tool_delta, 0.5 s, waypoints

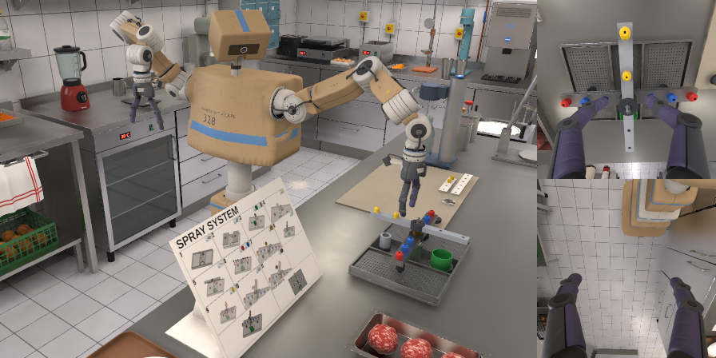R -429 485 1604, 0 100 0, 83 0 -56, 126, tips 0 -74 146, 0 74 147. L 404 601 1187, 2 100 -2, 57 1 82, 54, tips 0 35 146, 0 -35 147. Base. Camera 774, 0 40 92, 100 -1 0

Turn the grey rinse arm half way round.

R501499500500500500500 L467501502500502501499t500500500i500499500 B500500500
